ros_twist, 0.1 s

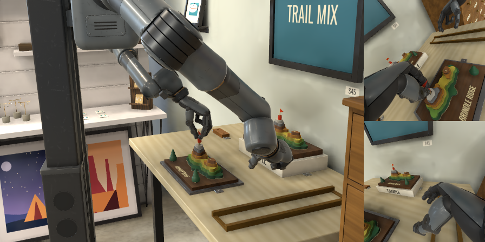R 461 -164 120, -16 65 -74, 97 24 0, 64, tips 17 6 124, 27 87 125, 6 87 125, -13 41 66. L 313 118 124, 0 -3 -100, -96 26 -1, 0, tips 17 -42 122, 24 -55 124, 6 -57 125, -14 -43 56. Base. Camera 111 -1261 566, 10 96 -27, 99 -11 -3

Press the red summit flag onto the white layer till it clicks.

right_twist: {linear: {x: 0.000, y: 0.000, z: 0.000}, angular: {x: 0.00, y: 0.00, z: 0.00}}
right_gripper: {position: 0.064}
right_thumb: {thumb_x: 0.000, thumb_y: 0.000, thumb_z: 0.000}
right_index: {index_x: 0.000, index_y: 0.000, index_z: 0.000}
right_middle: {middle_x: 0.000, middle_y: 0.000, middle_z: 0.000}
right_ring: {ring_x: 0.000, ring_y: 0.000, ring_z: 0.000}
left_twist: {linear: {x: 0.003, y: 0.003, z: -0.001}, angular: {x: -0.09, y: 0.24, z: 0.09}}
left_gripper: {position: 0.000}
left_thumb: {thumb_x: 0.000, thumb_y: 0.000, thumb_z: 0.000}
left_index: {index_x: 0.000, index_y: 0.000, index_z: 0.000}
left_middle: {middle_x: 0.000, middle_y: 0.000, middle_z: 0.000}
left_ring: {ring_x: 0.000, ring_y: 0.000, ring_z: 0.000}
cmd_vel: {linear: {x: 0.000, y: 0.000}, angular: {z: 0.00}}
